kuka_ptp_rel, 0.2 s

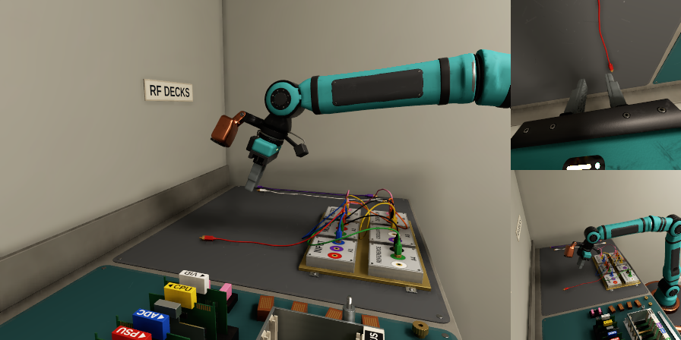R joints 1 7 89 2 62 -6, 813 -7 148, 38 3 -92, -7 100 0, 32. Base. Camera 520 740 342, 35 -92 -19, -93 -35 -1

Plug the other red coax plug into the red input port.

PTP_REL {A1 -0.45, A2 0.03, A3 3.97, A4 5.92, A5 -15.45, A6 -7.04}
